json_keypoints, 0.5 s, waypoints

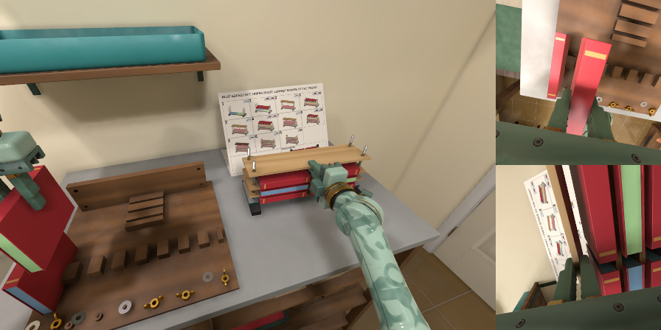R 682 -2 138, 86 50 -9, -8 -5 -100, 7. L 280 463 241, -2 0 -100, 56 -83 0, 22. Base. Head 18 37. Camera 160 27 511, 76 24 -60, 31 -95 0
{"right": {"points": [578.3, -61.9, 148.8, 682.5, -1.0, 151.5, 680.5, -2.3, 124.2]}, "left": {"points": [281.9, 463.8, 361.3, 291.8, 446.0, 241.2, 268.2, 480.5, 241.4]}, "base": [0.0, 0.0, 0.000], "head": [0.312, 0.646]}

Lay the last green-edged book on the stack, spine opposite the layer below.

{"right": {"points": [578.5, -61.6, 148.4, 683.3, -0.4, 159.9, 680.3, -2.0, 117.6]}, "left": {"points": [281.6, 464.0, 362.5, 285.5, 455.3, 242.4, 274.2, 471.8, 242.5]}, "base": [-0.1, 0.1, 0.000], "head": [0.314, 0.646]}
